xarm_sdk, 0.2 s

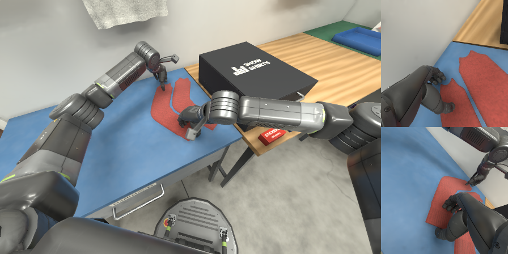R 426 94 178, 3 4 -100, 52 85 5, 56, tips 14 10 124, 21 82 125, 4 82 125, -12 82 122, -28 84 109. L 693 293 178, -4 -1 -100, -97 -24 4, 64, tips 15 -7 125, 21 -86 125, 4 -87 125, -12 -87 122, -27 -86 110. Base. Head 12 46. Camera 146 18 605, 56 14 -82, 21 -98 -3
right.set_servo_cartesian([426.2, 94.2, 177.8, 177.1, 0.0, 148.6])
right.set_gripper_position(500)
right.move_thumb(14.4, 10.5, 123.9)
right.move_index(21.2, 81.9, 125.0)
right.move_middle(4.0, 82.0, 125.0)
right.move_ring(-12.1, 82.5, 121.8)
right.move_little(-27.6, 84.1, 109.4)
left.set_servo_cartesian([692.5, 293.3, 177.8, 177.8, 0.0, -76.3])
left.set_gripper_position(569)
left.move_thumb(14.9, -7.4, 124.6)
left.move_index(21.0, -86.4, 124.9)
left.move_middle(3.9, -87.0, 125.0)
left.move_ring(-12.4, -86.7, 121.8)
left.move_little(-26.7, -86.1, 110.1)
base.move(0.0, 0.0, 0.0)
head.move(12.0, 46.1)

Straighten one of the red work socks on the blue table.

right.set_servo_cartesian([427.5, 96.1, 174.8, 176.5, 0.0, 148.6])
right.set_gripper_position(355)
right.move_thumb(15.9, 25.9, 122.9)
right.move_index(20.7, 74.9, 124.5)
right.move_middle(4.0, 79.1, 124.5)
right.move_ring(-12.1, 77.5, 121.8)
right.move_little(-27.7, 79.6, 109.3)
left.set_servo_cartesian([689.8, 292.7, 175.4, 177.3, 0.0, -76.3])
left.set_gripper_position(430)
left.move_thumb(15.9, -22.5, 123.6)
left.move_index(21.0, -79.9, 125.9)
left.move_middle(3.9, -82.1, 125.0)
left.move_ring(-12.5, -82.1, 121.8)
left.move_little(-27.6, -84.5, 109.2)
